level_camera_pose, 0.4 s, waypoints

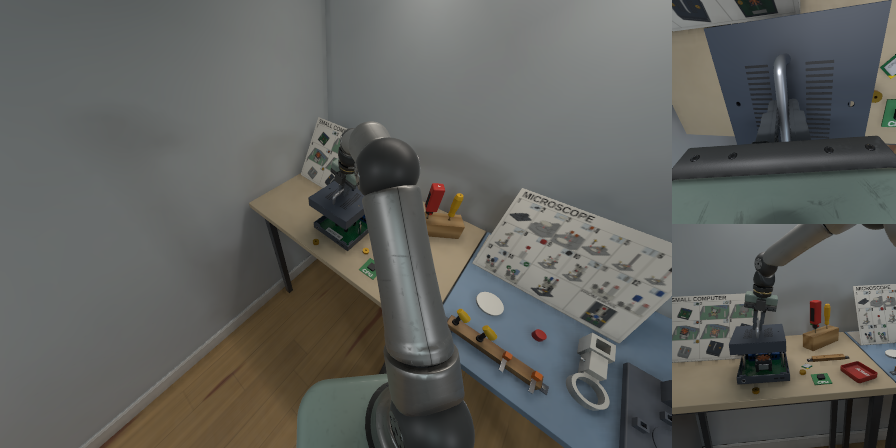R 29 552 705, -9 97 21, 72 21 -66, 11. Head -5 46. Camera 740, 0 72 70, 100 0 0
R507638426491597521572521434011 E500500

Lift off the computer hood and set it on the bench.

R473642436491597521572521434000
